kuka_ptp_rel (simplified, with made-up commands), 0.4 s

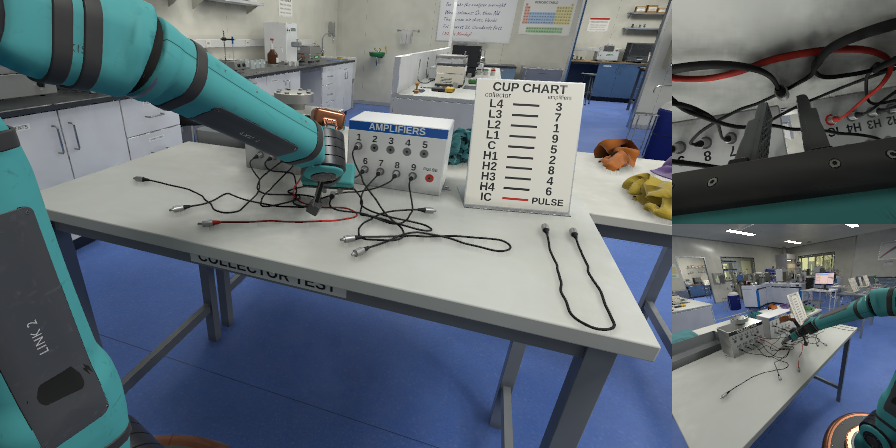R joints 19 -8 127 65 26 -82, 676 -115 30, 79 15 -59, -20 98 -1, 27. Camera -182 -386 364, 86 26 -43, 30 -95 3

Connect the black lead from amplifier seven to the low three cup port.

PTP_REL {A1 -0.13, A2 0.46, A3 0.36, A4 1.55, A5 -0.43, A6 -1.64}
